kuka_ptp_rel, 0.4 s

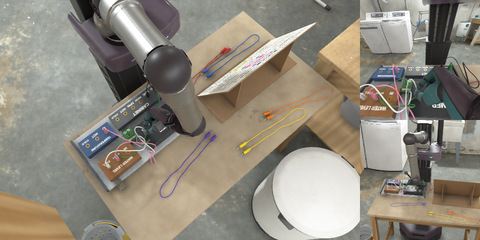R joints 10 72 9 106 144 -58 60, 265 -112 78, -15 -60 -79, -97 25 0, 0, tips 16 37 124, 16 54 125, 6 44 69, -10 40 61, -21 40 55. Torso joints 866. Base. Camera 696 -234 1149, -33 21 -92, 63 77 -5

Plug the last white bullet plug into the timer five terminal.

PTP_REL {A1 -0.02, A2 0.05, A3 0.07, A4 -0.17, A5 0.06, A6 -0.16, A7 -0.03}
GRIP(0.4)
SET_middle({middle_x 0.0, middle_y 0.1, middle_z -1.0})
SET_ring({ring_x 0.1, ring_y 0.8, ring_z -1.6})
